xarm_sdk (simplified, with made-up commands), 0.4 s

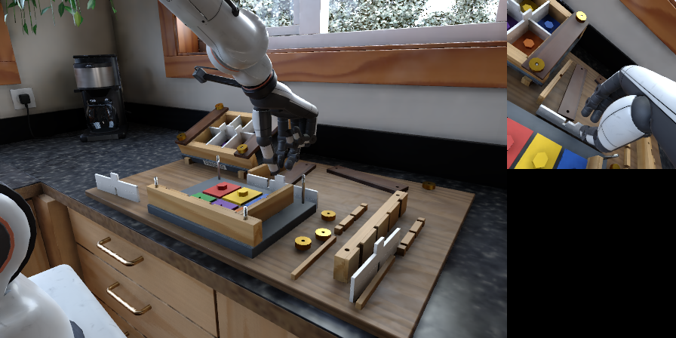R 607 81 100, 6 1 -100, 99 12 6, 15, tips 21 49 176, 33 85 178, 9 85 178, -14 57 94, -31 55 84. Base. Camera 76 -392 334, 65 68 -33, 72 -70 -3
arm.set_servo_cartesian([606.7, 81.4, 99.5, 176.7, 0.1, 96.7])
arm.set_gripper_position(93)
arm.move_thumb(21.4, 48.6, 176.3)
arm.move_index(33.4, 84.8, 177.8)
arm.move_middle(9.1, 84.8, 177.5)
arm.move_ring(-14.1, 57.1, 94.1)
arm.move_little(-30.5, 55.1, 84.4)
base.move(0.0, 0.0, 0.0)

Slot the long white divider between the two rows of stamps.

arm.set_servo_cartesian([607.2, 81.1, 74.8, 176.6, 0.0, 96.6])
arm.set_gripper_position(95)
arm.move_thumb(21.4, 48.8, 176.0)
arm.move_index(33.3, 84.2, 177.3)
arm.move_middle(9.1, 84.2, 177.2)
arm.move_ring(-14.2, 57.2, 93.8)
arm.move_little(-30.3, 55.3, 83.7)
base.move(-0.1, -0.2, 0.0)
